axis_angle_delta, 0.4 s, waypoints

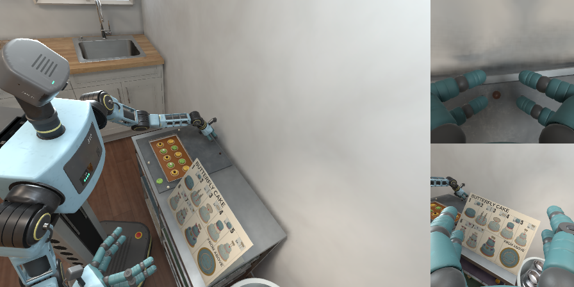R 330 -266 399, 64 77 -7, 76 -60 26, 112, tips 19 -66 131, 19 66 131, -19 66 131, -19 -66 131. L 583 558 43, 58 24 -78, 39 -92 1, 34, tips 19 25 110, 19 -25 110, -19 -26 110, -19 25 110. Base. Camera 455 -445 988, 10 70 -71, 99 -1 14

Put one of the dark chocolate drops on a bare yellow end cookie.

right position: 0.0 0.0 0.0; rotation: 0.40 -0.87 0.29 0.1
left position: 0.5 1.2 -0.8; rotation: 0.26 0.10 0.96 2.1; thumb: 0.0 0.0 0.0; index: 0.0 -0.1 0.0; middle: 0.0 0.0 0.0; ring: 0.0 0.0 0.0
base: 0.0 0.0 0.0
